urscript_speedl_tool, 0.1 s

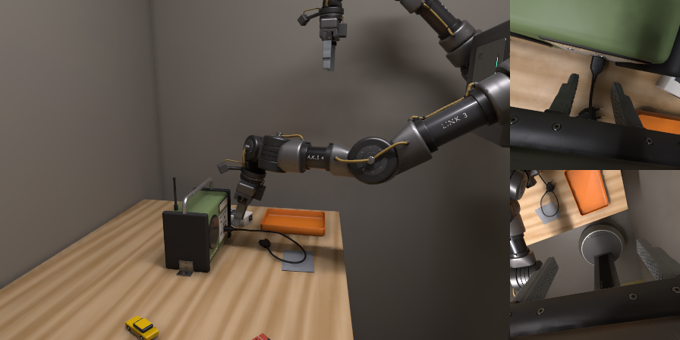R 214 -57 1053, 0 100 0, 30 0 95, 110. L -47 363 924, -30 95 6, 19 0 98, 45. Camera 444, 0 23 97, 100 0 0

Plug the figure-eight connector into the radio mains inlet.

speedl(in_tool([0.000, 0.000, 0.000, 0.00, 0.00, 0.00]), a=5) # right
rq_move(0) # right
speedl(in_tool([-0.065, -0.004, -0.105, 0.00, 0.00, 0.00]), a=5) # left
rq_move(151) # left
